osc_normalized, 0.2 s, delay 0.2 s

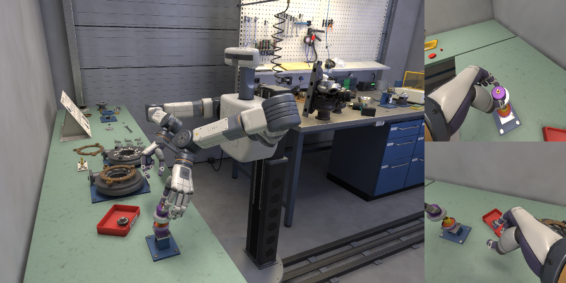R 527 130 996, 3 54 -84, 100 -5 0, 17, tips 15 24 124, 15 69 125, 6 44 74, -10 40 66, -21 39 60. L 555 358 993, 48 -8 -87, -11 -99 3, 41, tips 16 -22 125, 21 -68 126, 4 -88 125, -12 -89 122, -27 -88 109. Base. Camera 767 1129 1503, -41 -84 -35, -90 43 2

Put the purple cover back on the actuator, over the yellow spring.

[0.000, 0.000, 0.000, 0.000, 0.000, 0.000, 0.63, 0.000, 0.000, 0.000, 0.000, 0.000, 0.000, 0.000, 0.000, 0.000, 0.000, 0.000, 0.000, 0.000, 0.000, 0.000, 0.000, -0.015, -0.126, 0.000, 0.000, 0.000, 0.45, 0.000, 0.000, 0.000, 0.000, 0.000, 0.000, 0.000, 0.000, 0.000, 0.000, 0.000, 0.000, 0.000, 0.000, 0.000, 0.000, 0.000, 0.000]
